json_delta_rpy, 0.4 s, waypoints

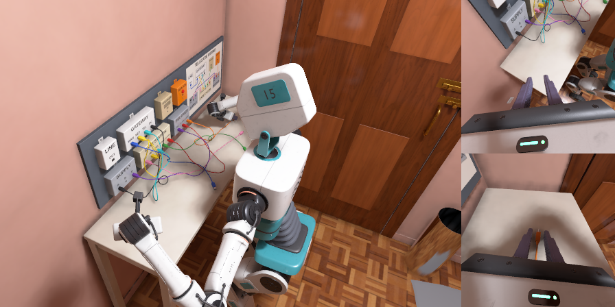R 459 -582 27, -11 -78 -62, -99 15 0, 31. L 330 419 233, 38 -45 -81, -77 -64 0, 31. Base. Camera -147 877 1117, 29 -70 -66, -90 -43 6

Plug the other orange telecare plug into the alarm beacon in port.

{"right": {"position": {"x": -0.3, "y": 0.6, "z": -5.4}, "rotation": {"roll": 0.1, "pitch": -0.1, "yaw": 0.1}, "grip": 0.00}, "left": {"position": {"x": -0.1, "y": 0.0, "z": 0.1}}}
